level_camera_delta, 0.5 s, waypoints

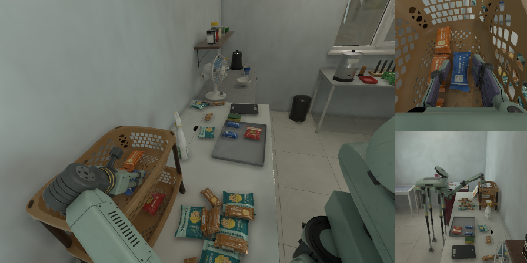R -248 437 409, 5 68 73, 96 18 -23, 47. Base. Camera 1627, -4 56 83, 100 7 0

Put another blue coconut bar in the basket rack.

R506400520528509493500 B500500500
